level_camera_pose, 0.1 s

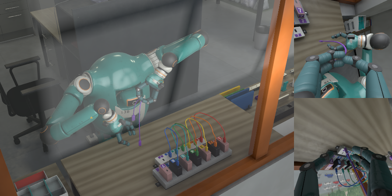R -126 1076 1268, 47 88 9, 30 -25 92, 46, tips 0 -32 146, 12 31 146, -12 31 147. L -61 901 1324, -59 71 -38, -74 -67 -10, 0, tips 0 7 129, 12 -4 130, -12 -4 130. Base. Camera 1233, -2 55 83, 100 4 0
R468769567547588509530475592046t500500500i500500500m500500500 L485725581441571462426433490000t500500500i500500500m500500500 B500500500

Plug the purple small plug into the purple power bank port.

R474773570549587507536473589046i500499500 Lt500489492i500509494m500509494
